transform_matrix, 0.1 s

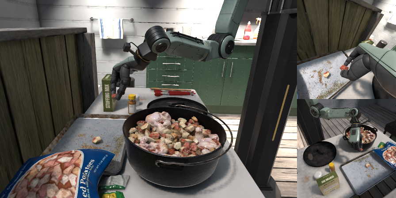R 610 235 191, 28 20 -94, 60 -80 1, 9, tips 21 33 149, 22 70 150, 8 53 82, -13 50 72. Camera 476 959 445, 1 -94 -35, -100 -2 2
matrix: 0.753 0.596 0.279 0.610 0.561 -0.803 0.200 0.235 0.343 0.006 -0.939 0.191; gripper: 0.009; thumb: 0.021 0.033 0.149; index: 0.022 0.070 0.150; middle: 0.008 0.053 0.082; ring: -0.013 0.050 0.072

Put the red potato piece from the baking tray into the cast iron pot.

matrix: 0.688 0.689 0.228 0.582 0.657 -0.725 0.209 0.273 0.309 0.006 -0.951 0.197; gripper: 0.000; thumb: 0.021 0.040 0.148; index: 0.022 0.067 0.149
